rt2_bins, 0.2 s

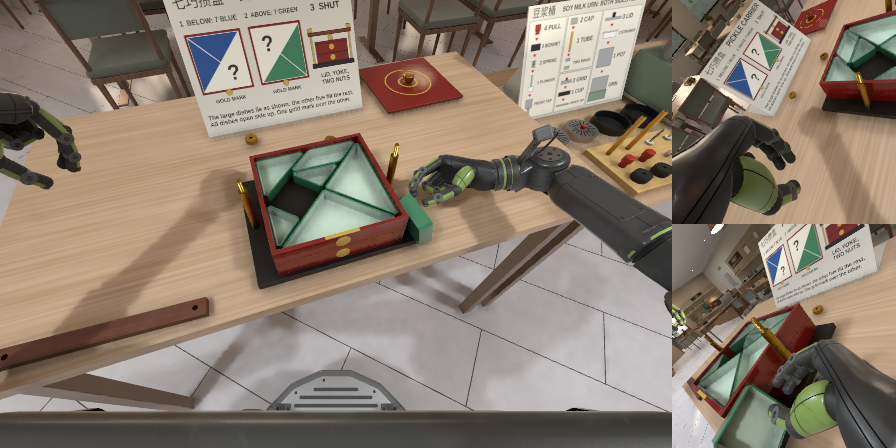R 461 -164 68, -55 78 -29, 82 56 -4, 18, tips 15 30 124, 24 64 126, 6 64 125, -10 40 66, -21 39 60. L 370 367 224, 0 0 -100, -93 37 0, 19, tips 15 -30 124, 24 -64 125, 7 -64 126, -10 -40 66, -22 -39 60. Base. Head 0 55. Camera 93 0 498, 57 0 -82, 0 -100 0

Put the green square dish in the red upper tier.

0 124 136 125 128 129 129 207 128 128 128 128 128 128 128 128 128 128 128 128 128 128 128 128 128 128 128 128 128 206 128 128 128 128 128 128 128 128 128 128 128 128 128 128 128 128 128 128 128 128
